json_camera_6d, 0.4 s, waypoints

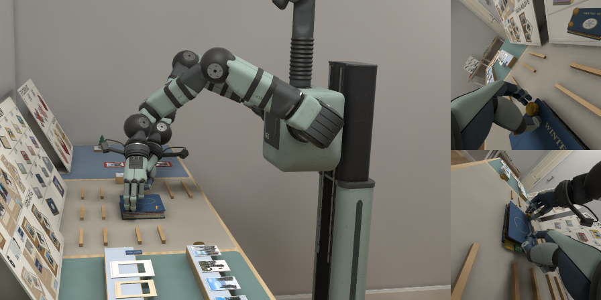R -225 122 1687, -10 99 -3, -28 -6 -96, 0, tips 28 66 79, 24 92 102, 5 34 54, -8 31 49. L -233 134 1515, -4 98 20, -12 -20 97, 33, tips 13 -16 104, 20 -62 105, 5 -62 105, -9 -34 55. Base. Camera 469, 3 -98 -19
{"right": {"position": [-0.225, 0.122, 1.687], "rotation": [0.953, 0.092, -0.289, -0.284, -0.057, -0.957], "gripper": 0.000, "thumb": [0.028, 0.066, 0.079], "index": [0.024, 0.092, 0.102], "middle": [0.005, 0.034, 0.054], "ring": [-0.008, 0.031, 0.049]}, "left": {"position": [-0.233, 0.134, 1.515], "rotation": [-0.992, -0.016, -0.126, -0.120, -0.203, 0.972], "gripper": 0.033, "thumb": [0.013, -0.016, 0.104], "index": [0.020, -0.062, 0.105], "middle": [0.005, -0.062, 0.105], "ring": [-0.009, -0.034, 0.055]}, "base": [0.000, 0.000, 0.000]}

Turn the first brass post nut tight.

{"right": {"position": [-0.225, 0.128, 1.691], "rotation": [0.953, 0.095, -0.287, -0.286, -0.031, -0.958], "gripper": 0.000, "thumb": [0.027, 0.067, 0.080], "index": [0.023, 0.081, 0.105], "middle": [0.005, 0.034, 0.054], "ring": [-0.008, 0.031, 0.049]}, "left": {"position": [-0.234, 0.135, 1.514], "rotation": [-0.992, -0.012, -0.128, -0.122, -0.206, 0.971], "gripper": 0.029, "thumb": [0.013, -0.019, 0.104], "index": [0.020, -0.058, 0.105], "middle": [0.005, -0.058, 0.105], "ring": [-0.009, -0.034, 0.056]}, "base": [0.000, 0.000, 0.000]}
